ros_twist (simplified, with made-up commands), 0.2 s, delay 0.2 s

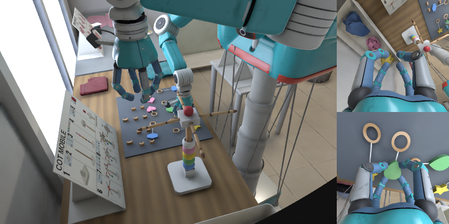R 293 -162 37, 0 1 -100, -64 -77 -1, 33, tips 0 -23 122, 24 0 122, 0 24 122, -24 0 123. L 591 207 488, 1 -2 -100, -2 -100 2, 26, tips 0 20 122, 20 0 122, 0 -20 122, -20 0 122. Base. Camera 706 624 771, -31 -72 -62, -90 43 -6

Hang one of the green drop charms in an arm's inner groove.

right_twist: {linear: {x: 0.038, y: -0.017, z: 0.132}, angular: {x: 0.49, y: 0.02, z: 1.02}}
right_gripper: {position: 0.019}
right_thumb: {thumb_x: 0.000, thumb_y: 0.000, thumb_z: 0.000}
right_index: {index_x: 0.000, index_y: 0.000, index_z: 0.000}
right_middle: {middle_x: 0.000, middle_y: 0.000, middle_z: 0.000}
right_ring: {ring_x: 0.000, ring_y: 0.000, ring_z: 0.000}
left_twist: {linear: {x: -0.156, y: -0.170, z: -0.098}, angular: {x: -0.30, y: -0.15, z: -0.28}}
left_gripper: {position: 0.018}
left_thumb: {thumb_x: 0.000, thumb_y: 0.014, thumb_z: 0.001}
left_index: {index_x: 0.015, index_y: 0.000, index_z: 0.006}
left_middle: {middle_x: 0.000, middle_y: -0.011, middle_z: 0.005}
left_ring: {ring_x: -0.015, ring_y: 0.000, ring_z: 0.005}
cmd_vel: {linear: {x: 0.000, y: 0.000}, angular: {z: 0.00}}
